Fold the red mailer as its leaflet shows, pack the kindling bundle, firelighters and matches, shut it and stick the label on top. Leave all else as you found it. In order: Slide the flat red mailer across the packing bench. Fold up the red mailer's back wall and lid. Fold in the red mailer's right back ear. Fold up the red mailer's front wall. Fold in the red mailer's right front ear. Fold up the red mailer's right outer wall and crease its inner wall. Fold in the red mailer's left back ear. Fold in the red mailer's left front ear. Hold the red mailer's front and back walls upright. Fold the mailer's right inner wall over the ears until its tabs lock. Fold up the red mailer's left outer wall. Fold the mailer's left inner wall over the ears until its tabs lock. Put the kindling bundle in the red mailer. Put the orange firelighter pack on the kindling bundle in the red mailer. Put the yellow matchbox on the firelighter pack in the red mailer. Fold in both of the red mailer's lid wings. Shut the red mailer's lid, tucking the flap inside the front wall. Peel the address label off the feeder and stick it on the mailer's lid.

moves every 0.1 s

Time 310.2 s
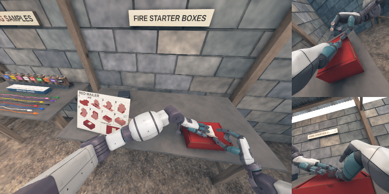C539 R612638332444529577538426555023t518524653i523582655m509554590e673561214 L578658344516599502402516491035t575373592i539325622m508309625e439627303

R500498482t508507499m500500503 Lt499499500m496522519
R501497481t509509499 Lm494522519
R501498480t510511499 Lt497499500i494511511
R501499480t504507500 Li494510510m491521518
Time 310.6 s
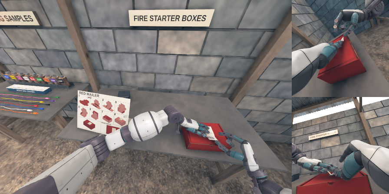C539 R611637324444529577538425555016t526532652i523582655m509554593e673558211 L577657344517598503402517493032t573372592i539327624m509312627e438627304

R499501485t497502501 Li495509508
R499502488t495500501 Li495509508m493520518
R499501487 Li496508508m493520518
R500498486 Li496506506
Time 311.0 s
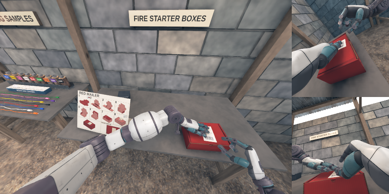C539 R611636317443529577538426556014t522534653i523582655m509554593e674556208 L577657344517598503402517493032t573372592i538327624m508311627e438627303

R500493486498500500500 Li495506506m492519517
R500492491 Li495507507
R501496497 Li495506506
Lm492519517
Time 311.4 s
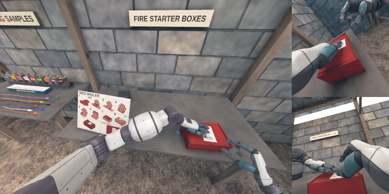C539 R611633312444531577537427557014t522534653i523582655m509554593e674551205 L577658344517599503402517493033t573372592i537326623m507311626e439627304

Li496506506
Li496506505
hold
Li497505504
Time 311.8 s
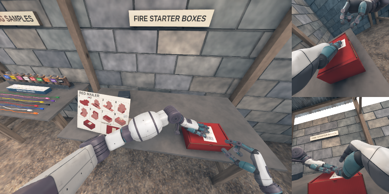C539 R611634312443530577537427557014t522534653i523582655m509554593e674551205 L577658344517599503402517493033t573372592i537326623m507311626e438627304

R502503504 Li497503503
hold
Li497502502m492519518
Li497503503
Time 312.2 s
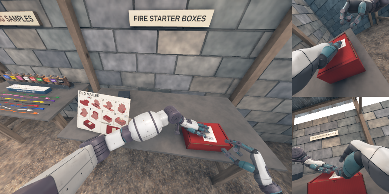C539 R611634313443530577537427557014t522534653i523582655m509554593e674551205 L577658344517599503402517493034t573372592i537325622m507310625e438627304

Li497503503
Rt500499500i500501500 Li497503503m491521519
R510497501t500496500i500505500 L500511504
R524490498t500492500i499508500 L502503503i498503503
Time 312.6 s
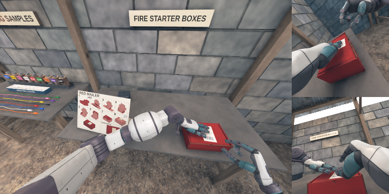C539 R612633313443530577538427557016t522532653i523583655m509554593e674550204 L577657343516599503402516493034t573372592i536325621m507310625e439627304

R536484496t500490500i499510500 L504495503497496512500i499501502
R540481494t500489500i499511500 L505489501499497511500i501499500
R541479493500501500500t500491500i499509500 L502487498503500510500i502497497m496516513
R540479493e497476481 L498487496508503508500i502497497m497515512
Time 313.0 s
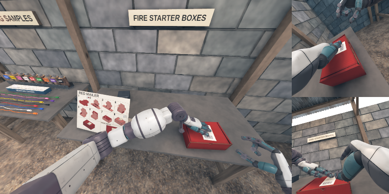C539 R628625310444531577538427557034t521521653i522596655m509554593e673539196 L578652343509599505401510493028t573372592i536325622m498322637e441624307

R536481493e496482481 L495490488508503506500i502498497m501510508
R531483494e497485486 L494496477504502504500m502504503e494498502
R520490496500501501500 L495504474m502498499
R509495499 L496509480500501501500m505496497
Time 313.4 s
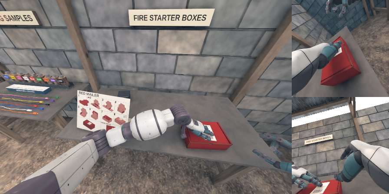C539 R641617307444530577538427556038t521518653i521598655m509554593e672532190 L576649336506599514400506497025t573372592i537323620m498331644e439622307

L496518487m507489491
R500501501 L496519495m506490492
L497520498499501502500m509493494
L497520499m507494494
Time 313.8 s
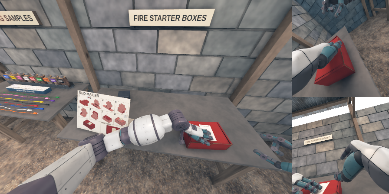C539 R641618307444530577539427556038t521518653i521598655m509554593e672532190 L575655332508599514400508497033t572372592i537323619m500313628e436626304

L498518500m507495495
Lm508498499
L501504500i500502503m509502502
L504495500i501502503m509502502
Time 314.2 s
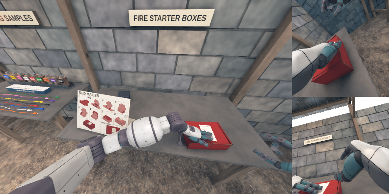C539 R641618307444530577539427556038t521518653i521598655m509554593e672532190 L574658332510599513401510497039t572372592i537319615m504305619e435627302

L506487500i501503504m508502502
L505481499i501503504m507502502
L496475499i500502502m503500500
L483471499499500502500i499500500m496498498
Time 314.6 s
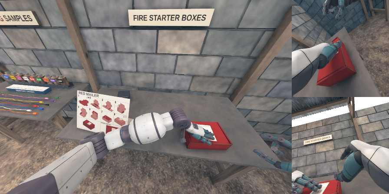C539 R641618307444530577539427556038t521518653i521598655m509554593e671532190 L574650332506599513400506497034t572372592i538323620m513312628e437624306

L466472499497499501500m494498497
L454476497496498500500i500499499m494497497
L447479497496498500500m497499498
L445479496496499500500m499501500
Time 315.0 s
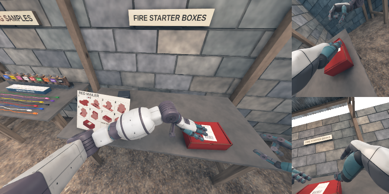C539 R641618307444530577539427556038t521518653i521598655m509554593e672532190 L557639330505599509400506495036t572372592i538323619m506309624e422620306

L446479496496499500500
L446480496496498501500m500501501
L447480497496498501500
L450481497496498500500e455482491
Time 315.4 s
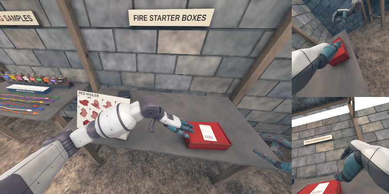C539 R641618307444530577539427556038t521518653i521598655m509554593e672532190 L534630328506600505400506493035t572372592i538323619m506310625e402615301

L458484498496499500500e462484491
L468487498497499500500e472487492
L480492499498499501500
hold
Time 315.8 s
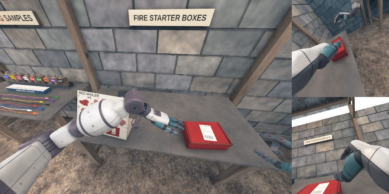C539 R641618307444530577539427556038t521518653i521598655m509554593e672532190 L520624327506600502401506491035t572372592i538323619m506310625e389610297

hold
L500501500499500500500
hold
hold
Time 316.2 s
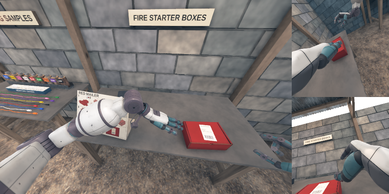C539 R641618307444530577539427556038t521518653i521598655m509554593e672532190 L519624327506600501401506491035t572372592i538323619m506310625e388610297

L500500500
hold
hold
R499499498
hold
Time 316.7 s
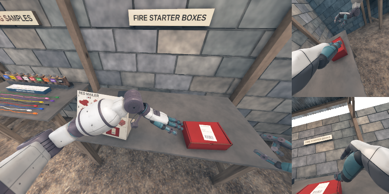C539 R641617307444530577539427556038t521518653i521598655m509554593e672532190 L519624327506600500401506491035t572372592i538323619m506310625e388610297

hold
hold
hold
hold
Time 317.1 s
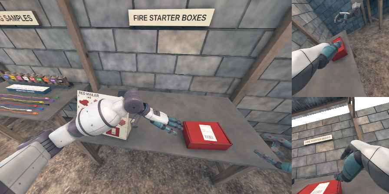C539 R641617307444530577539427556038t521518653i521598655m509554593e672532190 L519624327506600500401506491035t572372592i538323619m506310625e388610297

hold
L500500500
hold
hold
